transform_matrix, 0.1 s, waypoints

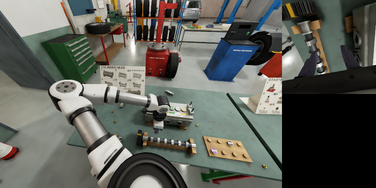R 544 -43 917, 0 0 -100, 100 0 0, 55. Base. Camera 255 12 1476, 71 10 -70, 14 -99 0
matrix: -0.003 1.000 -0.001 0.544 1.000 0.003 0.003 -0.043 0.003 -0.001 -1.000 0.917; gripper: 0.055
base: 0.000 0.000 0.000

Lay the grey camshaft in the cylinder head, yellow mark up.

matrix: -0.003 1.000 0.003 0.542 1.000 0.003 0.003 -0.044 0.003 0.003 -1.000 0.919
base: -0.019 -0.001 -0.001
